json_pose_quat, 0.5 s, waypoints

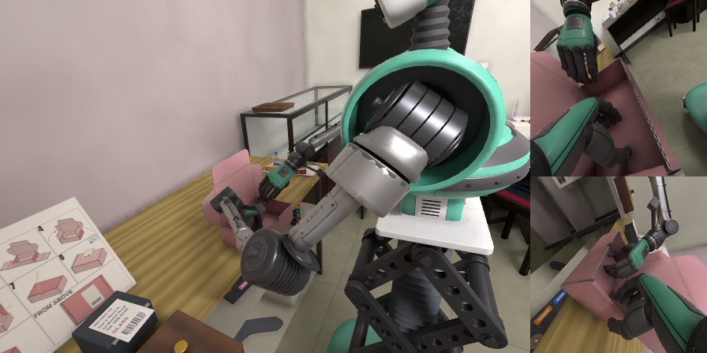R 468 -124 74, 52 2 -85, 11 99 9, 33, tips 14 23 125, 21 71 125, 4 71 126, -13 71 122, -27 73 110. L 458 30 17, 0 -1 -100, -10 99 -1, 48, tips 15 -15 124, 21 -78 125, 4 -78 125, -13 -78 122, -27 -80 109. Base. Camera 12 623 563, 49 -77 -41, -86 -49 -10
{"right": {"position": [0.468, -0.124, 0.074], "rotation": [0.268, 0.065, 0.961, 0.030], "gripper": 0.033, "thumb": [0.014, 0.023, 0.125], "index": [0.021, 0.071, 0.125], "middle": [0.004, 0.071, 0.126], "ring": [-0.013, 0.071, 0.122], "little": [-0.027, 0.073, 0.110]}, "left": {"position": [0.458, 0.030, 0.017], "rotation": [0.002, 0.051, -0.999, 0.004], "gripper": 0.048, "thumb": [0.015, -0.015, 0.124], "index": [0.021, -0.078, 0.125], "middle": [0.004, -0.078, 0.125], "ring": [-0.013, -0.078, 0.122], "little": [-0.027, -0.080, 0.109]}, "base": [0.000, 0.000, 0.000]}

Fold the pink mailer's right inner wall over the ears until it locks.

{"right": {"position": [0.456, -0.155, 0.116], "rotation": [0.079, 0.306, 0.947, 0.055], "thumb": [0.015, 0.023, 0.125], "little": [-0.027, 0.072, 0.110]}, "left": {"position": [0.456, 0.034, 0.020], "rotation": [0.006, 0.051, -0.999, -0.003], "gripper": 0.047, "thumb": [0.015, -0.016, 0.124], "index": [0.021, -0.078, 0.126], "middle": [0.004, -0.079, 0.126]}}
